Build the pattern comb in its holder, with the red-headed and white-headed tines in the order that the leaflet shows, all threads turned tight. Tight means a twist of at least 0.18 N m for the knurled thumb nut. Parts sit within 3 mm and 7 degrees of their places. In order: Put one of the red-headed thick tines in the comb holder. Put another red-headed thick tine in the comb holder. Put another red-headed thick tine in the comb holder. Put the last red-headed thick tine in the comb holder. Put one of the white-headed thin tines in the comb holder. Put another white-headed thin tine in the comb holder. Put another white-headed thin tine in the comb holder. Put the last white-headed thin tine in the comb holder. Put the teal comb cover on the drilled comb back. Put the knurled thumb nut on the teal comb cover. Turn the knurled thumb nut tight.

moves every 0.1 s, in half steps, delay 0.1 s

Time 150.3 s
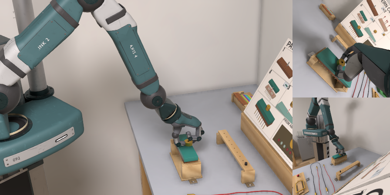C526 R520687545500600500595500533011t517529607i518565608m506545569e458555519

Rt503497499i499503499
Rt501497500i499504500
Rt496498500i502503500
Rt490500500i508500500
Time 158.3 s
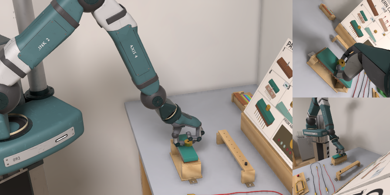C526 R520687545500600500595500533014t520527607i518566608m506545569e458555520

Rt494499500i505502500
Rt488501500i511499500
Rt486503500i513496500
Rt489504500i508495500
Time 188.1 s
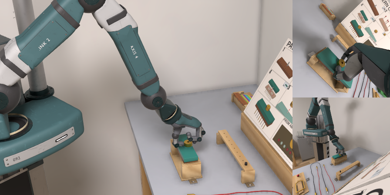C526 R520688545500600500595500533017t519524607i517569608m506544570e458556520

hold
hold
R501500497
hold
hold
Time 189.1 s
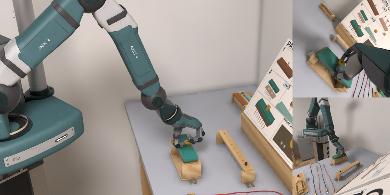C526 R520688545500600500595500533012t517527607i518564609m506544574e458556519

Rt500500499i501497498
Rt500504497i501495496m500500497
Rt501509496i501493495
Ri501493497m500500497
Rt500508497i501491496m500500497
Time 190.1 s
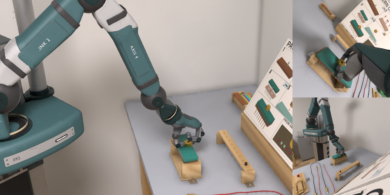C526 R520688545500600500595500533011t517528607i518564608m506544567e458556519

Rm500500497
hold
hold
Rm500501498
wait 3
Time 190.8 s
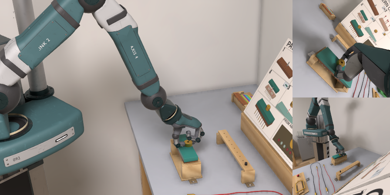C526 R520688545500600500595500533011t517528607i518564608m506545562e458556519

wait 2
Rt501505498i501496498m500500501
Rt500498500i500504500m500500502
Rt499497500i501505500m500500503
Rt494498500i505503500
Rt489501500i510499500m500500502
Rt487503500i512496500m500500502
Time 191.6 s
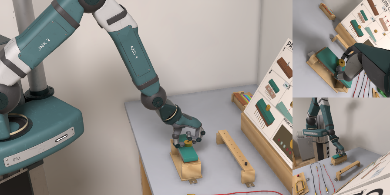C526 R520688545500600500595500533016t514526607i521568608m506545565e458556519

Rt491504500i508495500
Rt498506499i501493499m500500502
Rt505510498i496490497
Rt508512497i494489496
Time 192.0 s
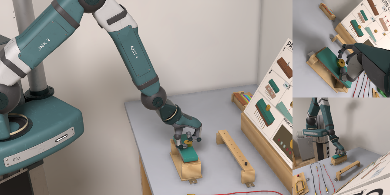C526 R520688545500600500595500533007t504531606i530561608m506545568e458556519

Rt509508498
Ri494492496
Rt509507497
Rt509508496i494492495m500500501
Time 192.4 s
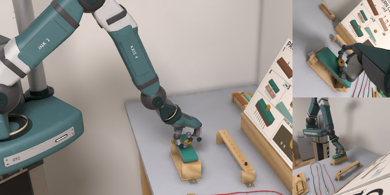C526 R520688545500600500595500533006t507532608i528561609m506545568e458556519

Rt510508496i494492495
Rt510508495i494492495
Rt510508495i494491495
hold
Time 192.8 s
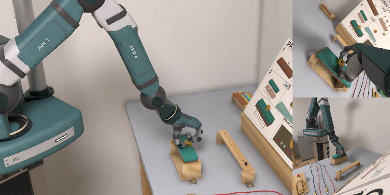C526 R520688544500600500595500533009t513531608i521565609m506545569e458556519

Rt507509495
Rt502498499i498500499
Rt502497499i499503499
Rt501497499i500504499
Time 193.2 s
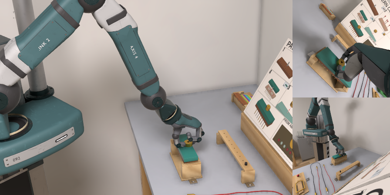C526 R520688545500600500595500533013t516527607i518566608m506545569e458556519

Rt498498499i504503499
Rt492500500i509500500
Rt487502500i511497500
Rt488504500i509495500
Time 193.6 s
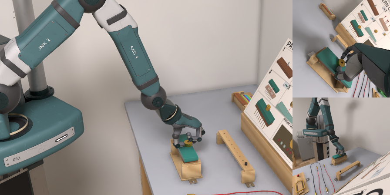C526 R520688545500600500595500533015t509526607i526567608m506545569e458556519

Rt495505500i504494500
Rt503509499i498491498
Rt507512497i494489496
Rt509509498i494491496
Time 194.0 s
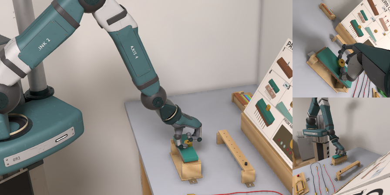C526 R520688545500600500595500533005t505532607i529560607m506545569e458556519

hold
Rt509507497
Rt509508496i494492495
Rt509508496
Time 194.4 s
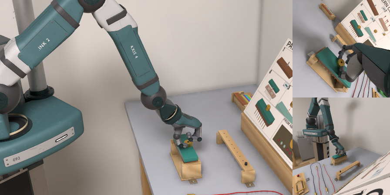C526 R520688544500600500595500533006t507532608i528561609m506545569e458556519

Rt510508495i494492495
Rt510508495i495491495
Ri495490494
Rt508509495
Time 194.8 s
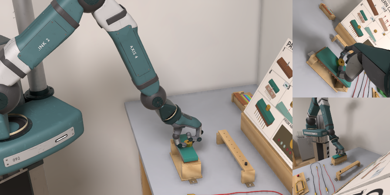C526 R520688544500600500595500533009t513530608i522564609m506545569e458556519

Rt503498499i496500499
Rt502498499i498502499
Rt502497499i499504499
Rt499498500i502503500
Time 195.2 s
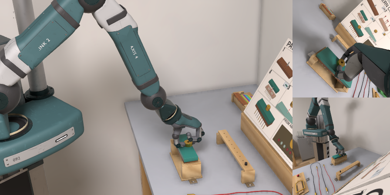C526 R520688545500600500595500533014t517527607i517567608m506545569e458556520

Rt494499500i507501500
Rt489501500i511498500
Rt488503500i512496500
Rt492504500i506495500
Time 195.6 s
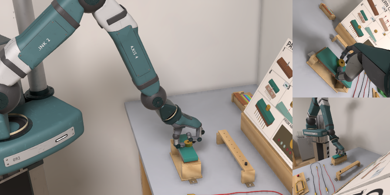C526 R520688545500600500595500533014t509527607i527567608m506545569e458556519

Rt499507499i500492499
Rt506511498i495489497
Rt508512497i494489496
Rt508508498i494492496
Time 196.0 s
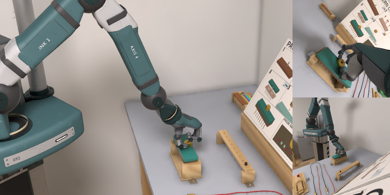C526 R520688544500600500595500533004t505533607i529560608m506545569e458556519

Rt508507497
Rt509507496i494492495
Rt510507496i494492495
Rt511507496i494492495
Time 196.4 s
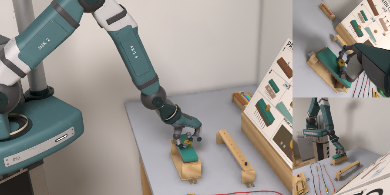C526 R520688545500600500594500533006t507532608i526562609m506545569e458556520

Rt511508495
Rt511508495i495490495
Rt511508494
Rt510509495
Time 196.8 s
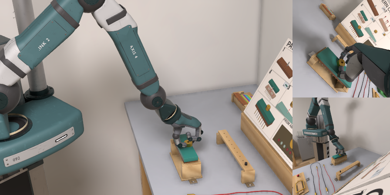C526 R520688545500600500594500533010t512530608i519565609m506545569e458556520

Rt505498499i498501499
Rt504496499i499504499
Rt502496499i500504499
Rt497498499i505502499
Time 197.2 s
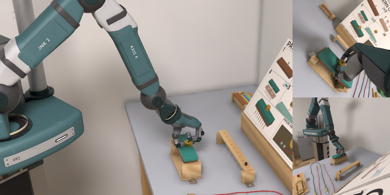C526 R520688545500600500594500533014t517527607i517567609m506545569e458556520

Rt491501500i510499500
Rt488503500i512496500
Rt490504500i508495500
Rt496506500i502494499
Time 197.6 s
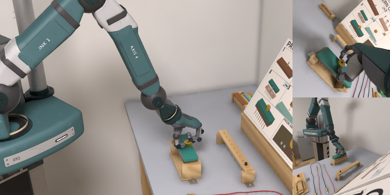C526 R520688545500600500595500533012t505528606i530565608m506545569e458556519

Rt503509499i496491498
Rt507512497i494489496
Rt508508498
Rt509508497i495492496
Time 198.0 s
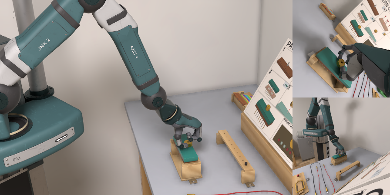C526 R520688545500600500595500533005t505533607i529560608m506545569e458556519

Rt509507497
Rt510507496i494492495
Rt511507496i494492495
Rt512507496i493492495
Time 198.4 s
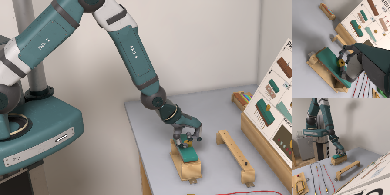C526 R520688545500600500594500533006t505533607i527561609m506545569e458556520

Rt513507495
Rt514508495i495491495
Rt513508495
Rt510497499i498500499
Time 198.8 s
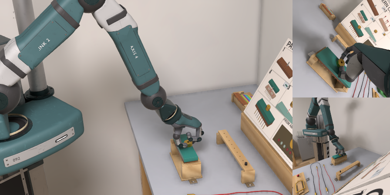C526 R520688544500600500594500533008t508531607i519564609m506545569e458556519

Rt509496499i499504499
Rt508495499i500505499
Rt500498500i503503500
Rt493500500i507500500
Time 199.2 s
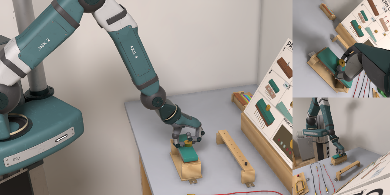C526 R520688545500600500594500533015t517526607i518568608m506545569e458556520

Rt488502500i511497500
Rt488503500i510495500
Rt494504500i506495500
Rt501508499i499492498
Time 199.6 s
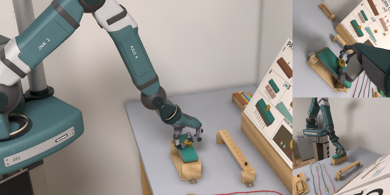C526 R520688545500600500595500533012t504528607i530565608m506545569e458556520

Rt507511497i495489496
Rt508511497i494489496
Rt508508498i494492497
Rt508508497
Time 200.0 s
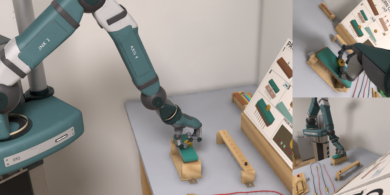C526 R520688544500600500595500533005t506533607i529560608m506545569e458556519

Rt509507496i494493495
Rt510507496i494492495
Rt511507496i494492495
Rt513507495
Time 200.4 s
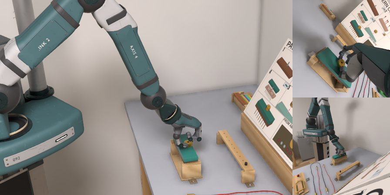C526 R520688545500600500594500533006t506532607i525562609m506545569e458556520

Ri496491495
Rt514508495i496490495
hold
Rt510505496i499493496
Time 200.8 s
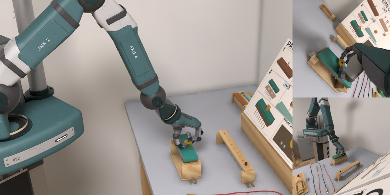C526 R520688545500600500594500533009t509531608i519564609m506545569e458556519

Rt508499498i500501498
Rt508495499i500505499
R500500500
hold
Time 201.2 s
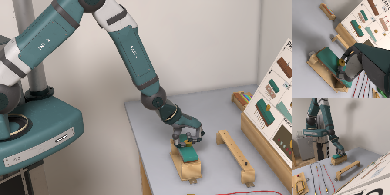C526 R520688545500600500594500533015t517526606i518568608m506545569e458556520

R502500496
hold
hold
Rt500499500m500499503
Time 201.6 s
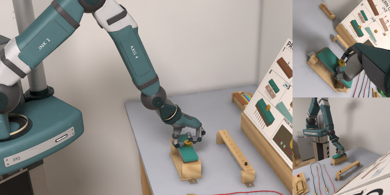C526 R520688545500600500595500533016t517525606i518569608m506545569e458556520

Ri499501500m500499505
hold
Rt499495500i499506500
Rt499495500
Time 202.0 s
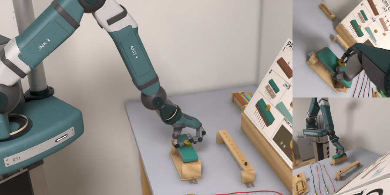C526 R520688545500600500595500533019t517523606i517571608m506544574e458556519

hold
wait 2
R500498500
R499490498
R499478498
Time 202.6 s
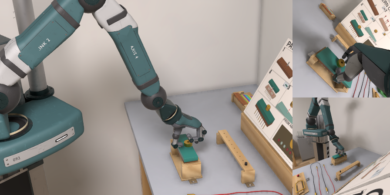C526 R520688545500600500595500533025t516520606i516575608m506544574e458555519

R499462498
R501446497500502500500
R507434486500504500500
R517428467500508500500
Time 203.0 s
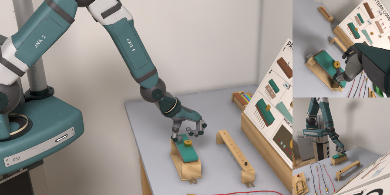C526 R521676543500600500595500531025t516520606i517575608m506544574e451548516

R524432450500512500500
R529442439500514500500
R531452438500514500500
R527460443498512501500
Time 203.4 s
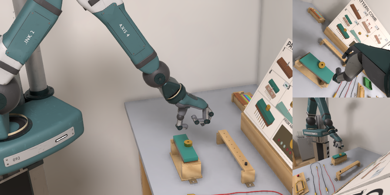C526 R527663532500600500598500522025t516520606i517575608m506544574e445542509

R520470455498510501500
R513480469500506500500
R509488482500504500500
R503494491
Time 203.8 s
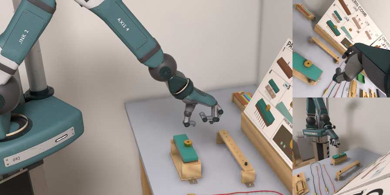C526 R530658525500600500599500517025t516520606i517575608m506544574e444540506

hold
hold
hold
hold
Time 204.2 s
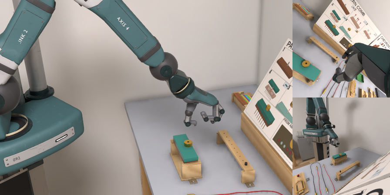C526 R530658524500600500599500516025t516520606i517575608m506544574e443540506

hold
hold
hold
hold
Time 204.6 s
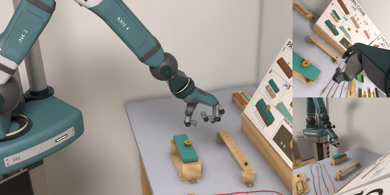C526 R530658524500600500599500516025t516520606i517575608m506544574e444540506

hold
hold
hold
hold
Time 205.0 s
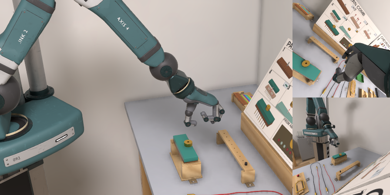C526 R530658524500600500599500516025t516520606i517575608m506544574e444540506

done
